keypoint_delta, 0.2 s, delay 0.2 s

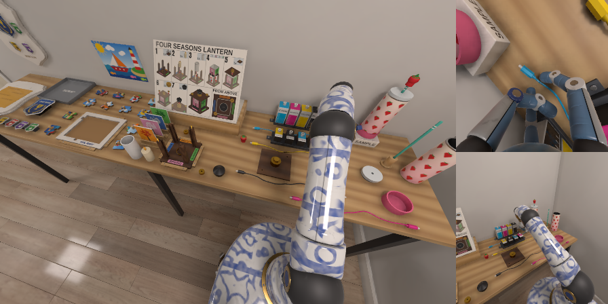R 509 598 563, 38 93 2, -93 38 -2, 32, tips 0 29 102, 21 12 146, -17 8 147. Base. Camera 629, 0 79 61, 100 0 0

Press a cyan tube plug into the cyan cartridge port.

R500491501495502498504498498t500500500i495497501m502500500 B500500500
